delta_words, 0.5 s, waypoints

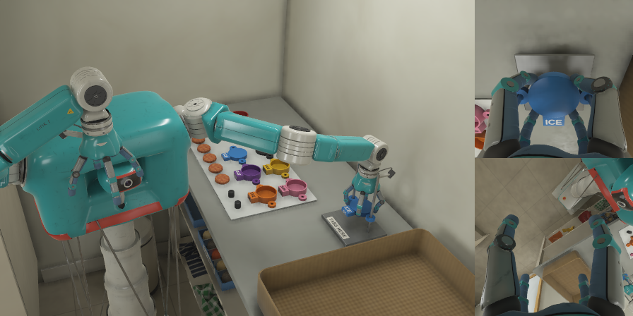R -273 612 868, 0 100 0, 88 0 48, 126, tips 0 -73 123, 72 0 123, 0 72 123, -72 0 123. L 400 984 1263, -1 100 0, 91 1 -42, 68, tips 0 41 123, 41 0 123, 0 -41 123, -41 0 123. Base. Camera 1925, 0 54 84, 100 0 0

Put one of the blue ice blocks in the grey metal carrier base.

R right 0 L down 52 tipaway 0 close 15t500490498i486501497m499515497r515501497 B500500500
